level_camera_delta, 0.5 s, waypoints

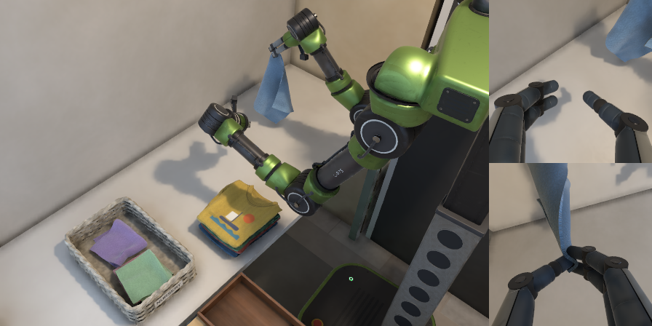R 118 879 1399, -52 76 40, -74 -15 -66, 0, tips 0 -5 141, 12 3 143, -12 4 144. L -37 1037 1199, -12 66 74, 99 14 3, 33, tips 0 26 145, 12 -24 147, -12 -24 147. Base. Camera 2050, 1 72 70, 100 -1 0

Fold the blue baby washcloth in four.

R500500500t500520487i500484491m500482490 L500500500500500500499t500500500i500500500m500500500 B500500500
